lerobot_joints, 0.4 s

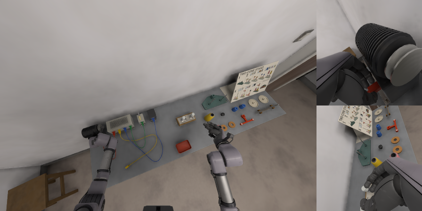R joints -30 15 133 0 -55 120, 392 -307 286, 73 53 -43, 28 -80 -53, 22, tips 15 28 124, 22 66 125, 5 65 125, -11 40 66, -27 38 59. L joints -10 12 82 -28 -74 117, 335 467 58, 19 4 -98, 22 -98 1, 16, tips 15 -31 123, 22 -63 125, 5 -61 125, -12 -43 56, -28 -40 51. Torso joints 627. Base. Head 0 65. Camera 221 0 938, 42 0 -91, 0 -100 0
{"right_j1.pos": -30.1, "right_j2.pos": 14.7, "right_j3.pos": 132.9, "right_j4.pos": -0.2, "right_j5.pos": -54.9, "right_j6.pos": 120.0, "right_grip.pos": 23, "right_thumb_x.pos": 15.0, "right_thumb_y.pos": 28.5, "right_thumb_z.pos": 124.0, "right_index_x.pos": 22.2, "right_index_y.pos": 65.8, "right_index_z.pos": 124.9, "right_middle_x.pos": 5.0, "right_middle_y.pos": 65.1, "right_middle_z.pos": 125.0, "right_ring_x.pos": -11.3, "right_ring_y.pos": 39.7, "right_ring_z.pos": 65.6, "right_little_x.pos": -27.1, "right_little_y.pos": 37.7, "right_little_z.pos": 59.3, "left_j1.pos": -10.2, "left_j2.pos": 11.6, "left_j3.pos": 82.0, "left_j4.pos": -28.0, "left_j5.pos": -73.5, "left_j6.pos": 117.1, "left_grip.pos": 17, "left_thumb_x.pos": 15.0, "left_thumb_y.pos": -30.8, "left_thumb_z.pos": 123.3, "left_index_x.pos": 21.9, "left_index_y.pos": -62.9, "left_index_z.pos": 125.0, "left_middle_x.pos": 5.0, "left_middle_y.pos": -60.8, "left_middle_z.pos": 124.7, "left_ring_x.pos": -11.8, "left_ring_y.pos": -42.8, "left_ring_z.pos": 55.6, "left_little_x.pos": -27.7, "left_little_y.pos": -40.2, "left_little_z.pos": 50.7, "t1.pos": 627.5, "forward.pos": 0.0, "left.pos": 0.0, "turn_left.pos": 0.0, "pan.pos": 0.0, "tilt.pos": 65.1}

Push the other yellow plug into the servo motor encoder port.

{"right_j1.pos": -30.1, "right_j2.pos": 14.7, "right_j3.pos": 133.0, "right_j4.pos": -0.2, "right_j5.pos": -54.9, "right_j6.pos": 120.0, "right_grip.pos": 23, "right_thumb_x.pos": 15.0, "right_thumb_y.pos": 27.8, "right_thumb_z.pos": 124.0, "right_index_x.pos": 22.1, "right_index_y.pos": 66.2, "right_index_z.pos": 125.2, "right_middle_x.pos": 5.0, "right_middle_y.pos": 65.0, "right_middle_z.pos": 125.1, "right_ring_x.pos": -11.5, "right_ring_y.pos": 39.8, "right_ring_z.pos": 65.4, "right_little_x.pos": -27.4, "right_little_y.pos": 37.8, "right_little_z.pos": 58.6, "left_j1.pos": -17.9, "left_j2.pos": 11.9, "left_j3.pos": 94.1, "left_j4.pos": -28.8, "left_j5.pos": -76.3, "left_j6.pos": 118.3, "left_grip.pos": 27, "left_thumb_x.pos": 15.0, "left_thumb_y.pos": -25.8, "left_thumb_z.pos": 123.5, "left_index_x.pos": 22.1, "left_index_y.pos": -66.8, "left_index_z.pos": 125.9, "left_middle_x.pos": 5.0, "left_middle_y.pos": -66.8, "left_middle_z.pos": 124.7, "left_ring_x.pos": -11.7, "left_ring_y.pos": -41.3, "left_ring_z.pos": 63.1, "left_little_x.pos": -27.6, "left_little_y.pos": -38.6, "left_little_z.pos": 56.8, "t1.pos": 627.5, "forward.pos": 0.0, "left.pos": 0.0, "turn_left.pos": 0.0, "pan.pos": -0.1, "tilt.pos": 65.1}
